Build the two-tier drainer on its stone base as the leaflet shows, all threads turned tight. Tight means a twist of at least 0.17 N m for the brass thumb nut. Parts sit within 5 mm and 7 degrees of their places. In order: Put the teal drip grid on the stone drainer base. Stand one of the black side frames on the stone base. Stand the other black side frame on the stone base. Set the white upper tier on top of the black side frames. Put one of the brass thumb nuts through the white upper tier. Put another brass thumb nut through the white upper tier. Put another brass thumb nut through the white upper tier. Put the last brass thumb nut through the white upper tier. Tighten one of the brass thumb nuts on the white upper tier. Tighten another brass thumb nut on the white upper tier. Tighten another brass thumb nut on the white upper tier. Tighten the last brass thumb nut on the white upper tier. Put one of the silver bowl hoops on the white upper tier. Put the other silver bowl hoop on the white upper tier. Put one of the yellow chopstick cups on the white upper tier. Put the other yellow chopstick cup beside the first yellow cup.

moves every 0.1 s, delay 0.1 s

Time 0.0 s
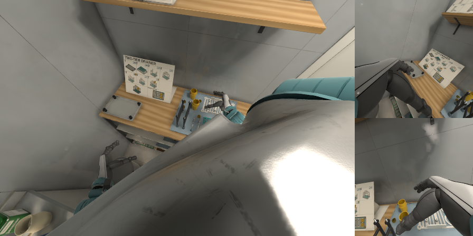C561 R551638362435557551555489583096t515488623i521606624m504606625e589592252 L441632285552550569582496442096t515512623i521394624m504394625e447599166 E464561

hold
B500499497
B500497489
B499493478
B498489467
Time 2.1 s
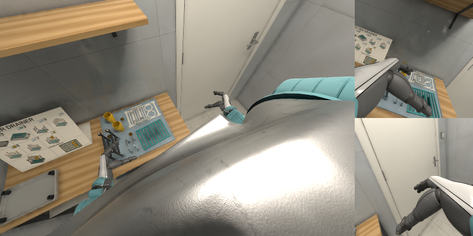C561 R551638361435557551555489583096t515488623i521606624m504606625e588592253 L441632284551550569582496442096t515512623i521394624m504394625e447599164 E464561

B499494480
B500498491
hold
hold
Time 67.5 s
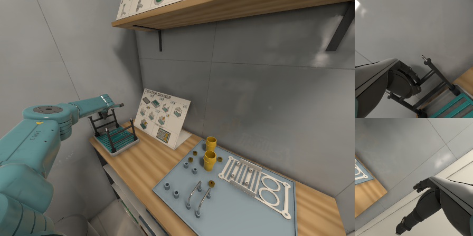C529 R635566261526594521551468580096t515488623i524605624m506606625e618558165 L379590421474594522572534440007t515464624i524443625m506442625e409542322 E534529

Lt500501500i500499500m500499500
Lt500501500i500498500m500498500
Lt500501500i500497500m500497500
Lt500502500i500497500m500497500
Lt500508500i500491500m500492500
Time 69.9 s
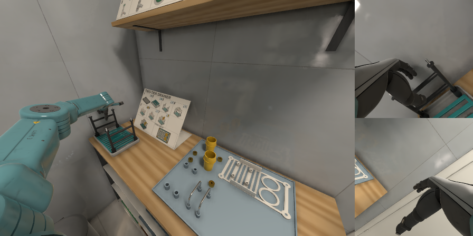C529 R635566261526594521551468580096t515488623i524605624m506606625e618558165 L379588421474594522572534440058t515490624i524417626m507417625e408541322 E534529

L528485470500508497500
L538492461500511497500
L545497456500513497500
L552500454500514497500
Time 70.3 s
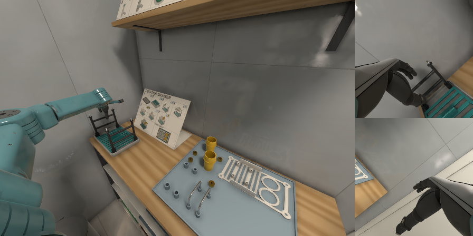C529 R635566261526594521551468580096t515488623i524605624m506606625e618558165 L391580409480595525566532432058t515490624i524417626m507417625e394541310 E534529

L557501455500514497500
L560502456500515498500
L562503458500515499500e494505490
L563504460500515499500e499503498
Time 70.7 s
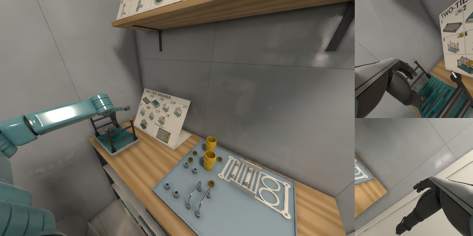C529 R635566261526594521551468580096t515488623i524605624m506606625e618558165 L411580393488595530554531422058t515490624i524417626m507417625e385545299 E534529

L564504462500515498500e504499505
L566505464500515498500e509495513
L566506466500515498500
L568507468500515498500
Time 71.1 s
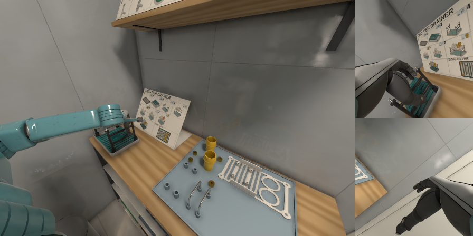C529 R635566261527594521551468580096t515488623i524605624m506606625e618558165 L441581375497594534534533412058t515490624i524417626m507417625e386544301 E534529

L568507469499515498500
L568507471499515498500e536485536
L568507474499515498500e543483536
L568506476499515498500e548485534
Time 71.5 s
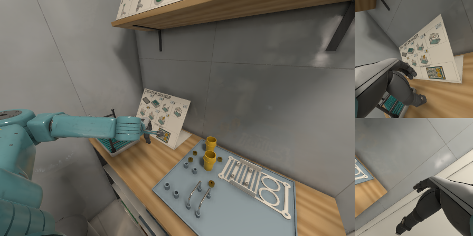C529 R635566261527594521551468580096t515488623i524605624m506606625e618558165 L470583361506594533515532406058t515490624i524417626m507417625e398540314 E534529

L569508477498515498500e555489531
L570508479497515499500e558492528
L571509482497515500500e560495523
L571509484497514501500e561496517
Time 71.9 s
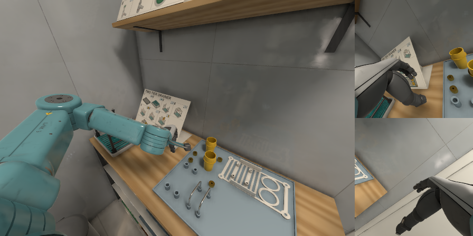C529 R636566261527594521551468580096t515488623i524605624m506606625e618558165 L500587352515595529495530405058t515490624i524417626m507417625e421535328 E534529

L571507485496514502500e563496510
L572509486496515503500e561499505
L573511490495515504500e560502500
L573511493495515505500e560504495
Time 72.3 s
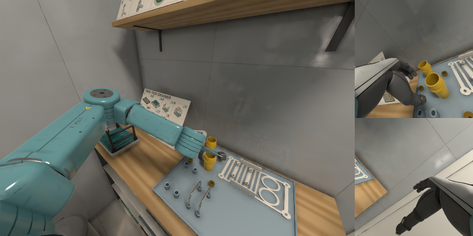C529 R635566261527594521551468580096t515488623i524605624m506606625e618558165 L531591345517597520474524406058t515490624i524417626m507417625e448533333 E534529

L573511495495515506500e560506490
L574512499495515507500e561508484
L571512502495514507500e559512479
L562512504495512506500e555513475
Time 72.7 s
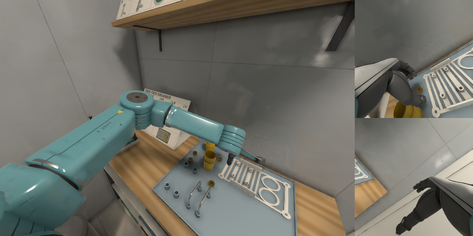C529 R635566261527594521551468580096t515488623i524605624m506606625e618558165 L562596342510599509453513413058t515490624i524417626m507417625e474535329 E534529

L553512506495510506500
L543512507497509505500
L530516506498506503500e533524473
L516516505499503501500e519522482
